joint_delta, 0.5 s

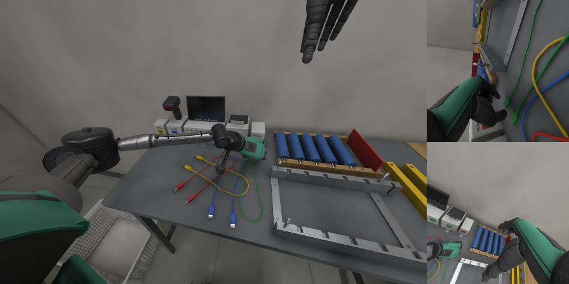R joints 121 11 -67 73 -111 103 -123, 554 21 1209, 0 0 -100, 100 0 0, 96, tips 15 -12 123, 21 106 124, 4 106 125, -13 107 122, -28 104 102. L joints 81 51 -86 102 68 -31 -42, 594 100 835, 61 5 -79, -8 100 0, 16, tips 15 -25 125, 15 -68 126, 6 -43 73, -10 -40 66, -21 -39 59. Torso joints 204. Base. Head 26 30. Camera 158 40 1263, 68 38 -63, 44 -90 -8

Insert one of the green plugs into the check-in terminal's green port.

L479497510517392498593501t500500500i500500500m499500500r500500500l500500500 B500500500
